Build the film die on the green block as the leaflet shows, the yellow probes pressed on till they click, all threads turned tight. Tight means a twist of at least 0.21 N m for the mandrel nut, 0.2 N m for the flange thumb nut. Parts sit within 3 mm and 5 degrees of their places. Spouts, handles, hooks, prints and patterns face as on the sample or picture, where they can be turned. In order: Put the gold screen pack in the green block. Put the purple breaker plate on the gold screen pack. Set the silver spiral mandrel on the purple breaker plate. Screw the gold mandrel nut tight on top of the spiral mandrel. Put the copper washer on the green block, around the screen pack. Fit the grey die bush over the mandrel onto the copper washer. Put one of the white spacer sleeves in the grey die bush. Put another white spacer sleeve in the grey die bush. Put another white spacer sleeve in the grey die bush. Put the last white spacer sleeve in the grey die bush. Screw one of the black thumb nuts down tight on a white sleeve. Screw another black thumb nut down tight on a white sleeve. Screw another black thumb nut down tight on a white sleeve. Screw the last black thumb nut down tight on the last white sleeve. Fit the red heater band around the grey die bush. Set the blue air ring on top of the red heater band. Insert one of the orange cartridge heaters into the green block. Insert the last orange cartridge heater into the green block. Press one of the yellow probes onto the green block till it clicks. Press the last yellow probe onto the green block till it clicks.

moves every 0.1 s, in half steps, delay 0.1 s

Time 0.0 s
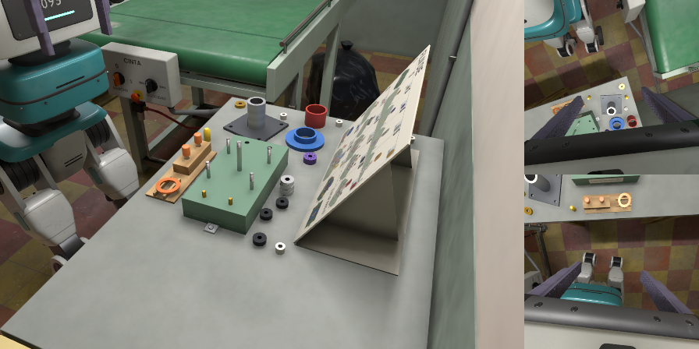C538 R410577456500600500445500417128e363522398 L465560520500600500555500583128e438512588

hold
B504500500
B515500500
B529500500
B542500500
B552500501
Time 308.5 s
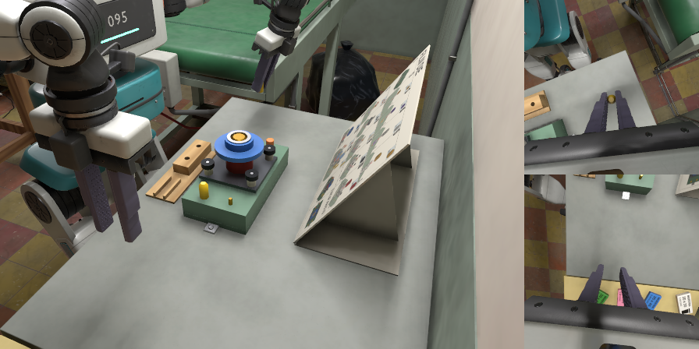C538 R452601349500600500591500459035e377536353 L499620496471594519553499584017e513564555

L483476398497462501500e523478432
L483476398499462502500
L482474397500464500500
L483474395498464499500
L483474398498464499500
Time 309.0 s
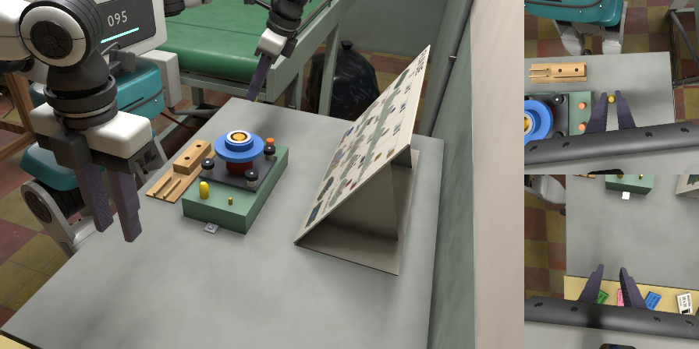C538 R452601349500600500591500460035e377536353 L494613468467594509522499598017e518559535

L485474399497464501500
L485474396497462501500e497474432
L485474396498462499500
L486474397498464499500
L486476397498464499500
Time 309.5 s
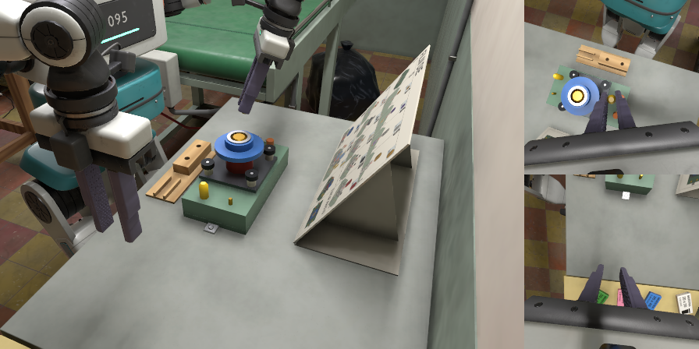C538 R452601349500600500591500459035e377536353 L490606440466594496487499599017e517553514

L486478397498464499500
L486484397498464499500
L486494397498464499500
L488516403498464499500
L489544411498468499500e477506443
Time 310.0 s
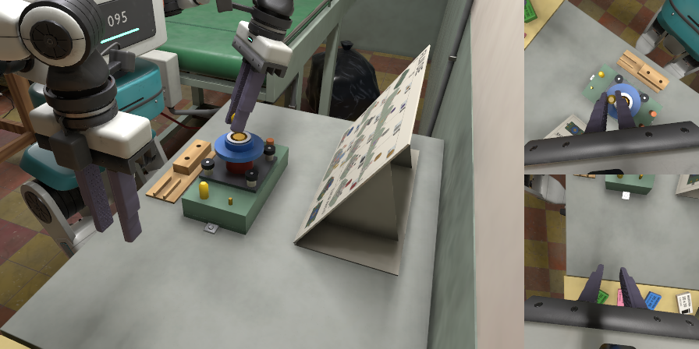C538 R452601349500600500591500459035e377536353 L486602412469594485455499589017e511550494

L492570429497474501500
L495588452497482501500
L498586473498490499500
L499570490
L499544497500498500500
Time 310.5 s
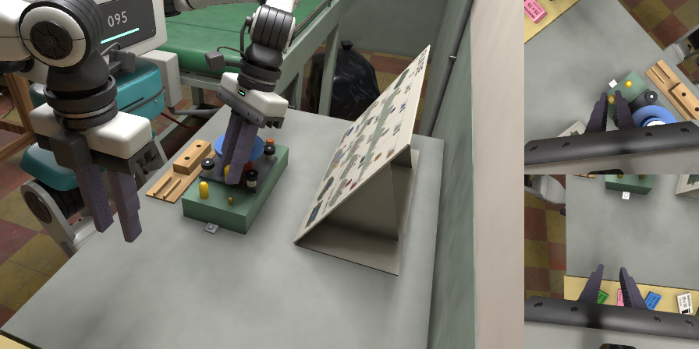C538 R452601349500600500591500460035e377536353 L485621397473594479440500580017e509558486

L502520501
hold
hold
hold
L500502500
L500506500
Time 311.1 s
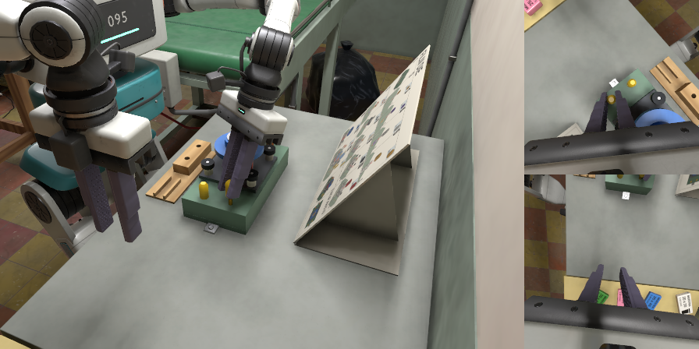C538 R452601349500600500591500459035e377536353 L485625397473594479439500579017e509559486

L497508501
L497508501
L500508500
L503510499
L501510498
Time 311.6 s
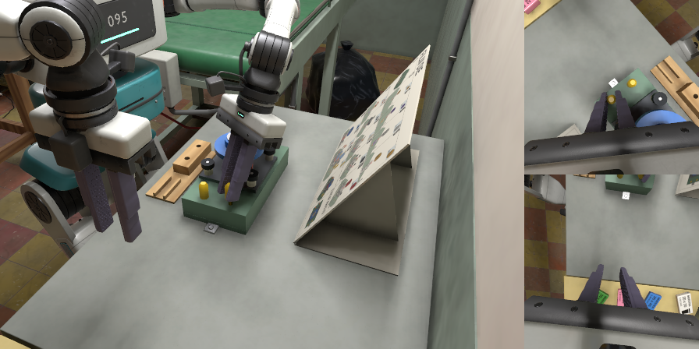C538 R452601349500600500591500459035e377536353 L485628397473594479439500579017e509560486

L500510500
hold
hold
hold
L500512500
L500516500
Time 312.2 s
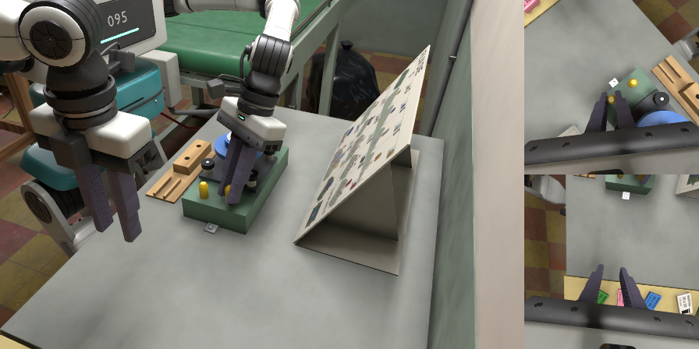C538 R452601349500600500591500460035e377536353 L485629397473594479439500579017e510561486

L500516500
L500518500
L500522500
L500524500
L500522500
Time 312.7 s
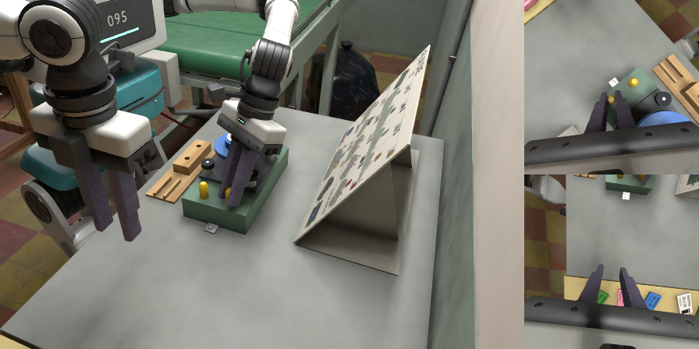C538 R452601349500600500591500460035e377536353 L485631397473594479439500579017e510562486

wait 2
L500510500
L500502500
L500500500
L500498500
hold
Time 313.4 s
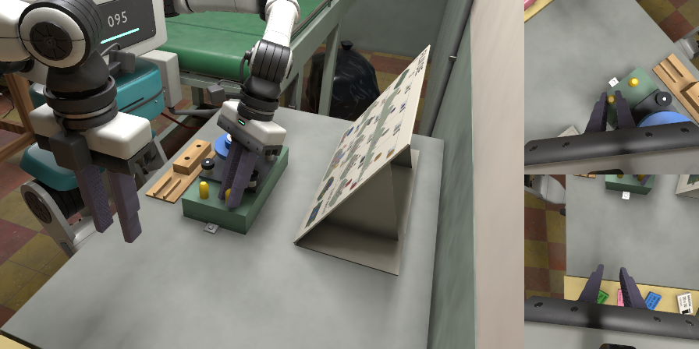C538 R452601349500600500591500459035e377536353 L485631397473594479439500579017e510562486

L500496500
hold
hold
L500496500500500500523
hold
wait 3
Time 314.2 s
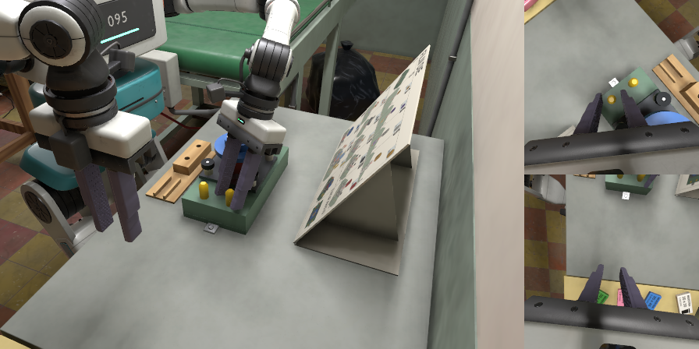C538 R452601349500600500591500460035e377536353 L485630397473594479439500579040e510562486

hold
L500488500
L500464500
L497436501
L494412501502500497500
L483402504505500492500
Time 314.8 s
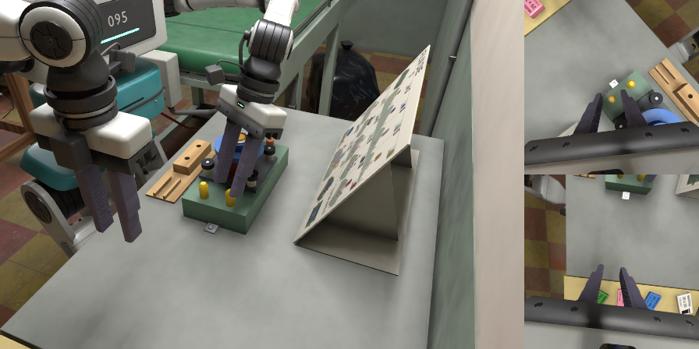C538 R452601349500600500591500460035e377536353 L484617397474594480439500579040e508555486

L467406508511502486500
L459428510513502482500
L465458507512500484500e462450474
L478482505508500491500
hold
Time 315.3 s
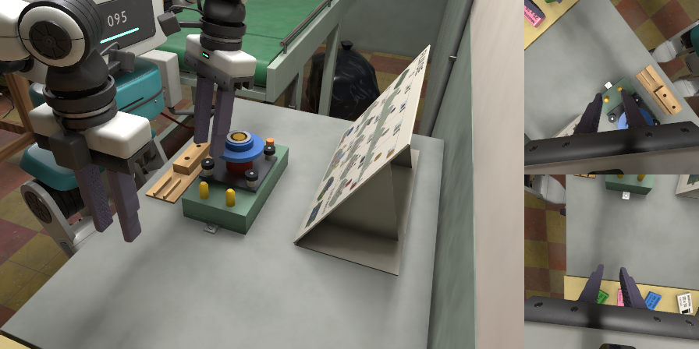C538 R452601349500600500591500460035e377536353 L476601399486598489440500580040e500541480

L499500502
L500500500500500500500
hold
hold
hold
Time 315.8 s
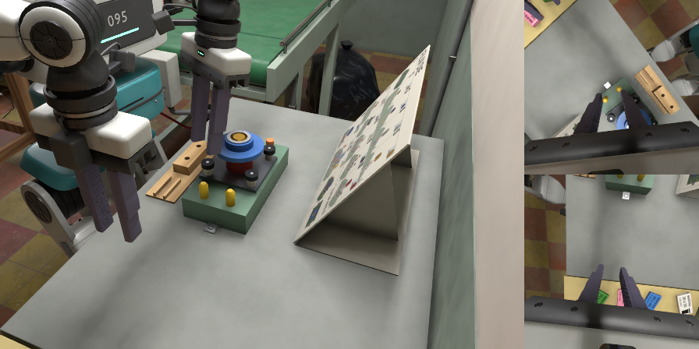C538 R452601349500600500591500460035e377536353 L476601399486598489440500580040e500541480

hold
hold
hold
hold
hold
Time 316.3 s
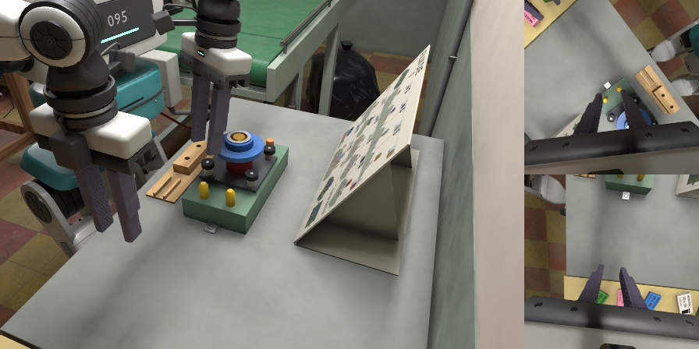C538 R452601349500600500591500459035e377536353 L476601399486598489440500580040e500541480

hold
hold
hold
hold
hold
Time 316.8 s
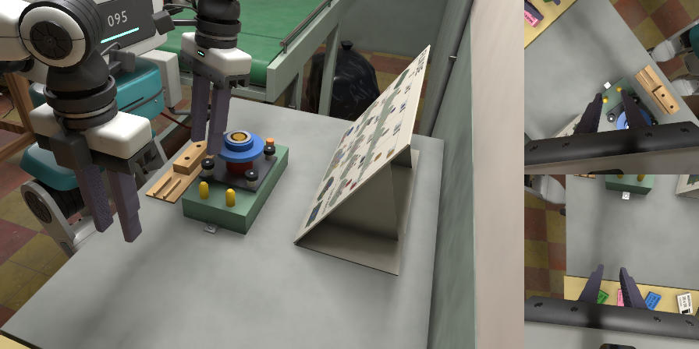C538 R452601349500600500591500459035e377536353 L476601399486598489440500580040e500541480

done
